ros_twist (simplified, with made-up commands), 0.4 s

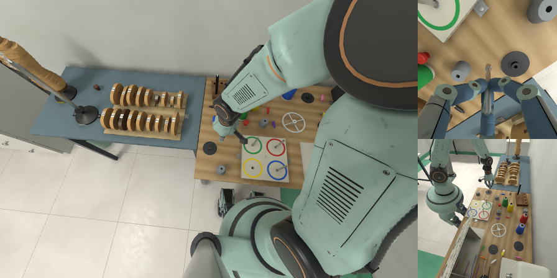R 300 183 125, 8 -1 -100, -29 96 -3, 2, tips 0 -9 146, 8 5 146, -8 5 146. Base. Camera 29 216 740, 36 4 -93, 11 -99 0

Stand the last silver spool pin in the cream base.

twist: {linear: {x: -0.133, y: 0.019, z: -0.030}, angular: {x: 0.01, y: 0.01, z: -0.04}}
gripper: {position: 0.002}
thumb: {thumb_x: 0.000, thumb_y: 0.000, thumb_z: 0.000}
index: {index_x: 0.000, index_y: 0.000, index_z: 0.000}
middle: {middle_x: 0.000, middle_y: 0.000, middle_z: 0.000}
cmd_vel: {linear: {x: 0.000, y: 0.000}, angular: {z: 0.000}}
